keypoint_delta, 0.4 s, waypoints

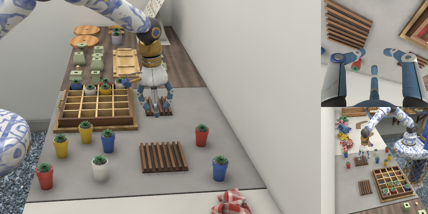R -1 519 1053, 11 99 4, -2 -4 100, 50, tips 0 -33 146, 29 16 147, -29 17 147. Base. Camera 639, 1 44 90, 100 -2 0

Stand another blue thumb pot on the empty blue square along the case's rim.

R591501392505501504523496503t500500500i500500500m500499500
